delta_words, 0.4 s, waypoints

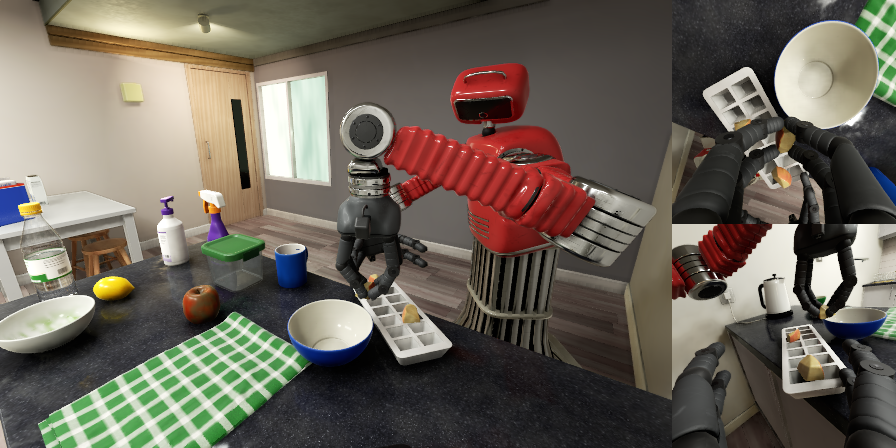R 100 273 589, 24 10 -96, -96 13 -23, 126, tips 18 -74 147, 18 74 147, -18 74 146, -18 -74 147. L 46 244 448, 0 100 1, -97 0 23, 0, tips 19 7 146, 18 -8 146, -18 -12 146, -18 13 147. Camera 335, -1 30 95, 100 3 0

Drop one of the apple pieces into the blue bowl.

R down 2 tipright 1t500500500i500500500m500500501r500500500 L left 55 down 36 near 49 cw 3t499493496i500511495m500512495r500488495
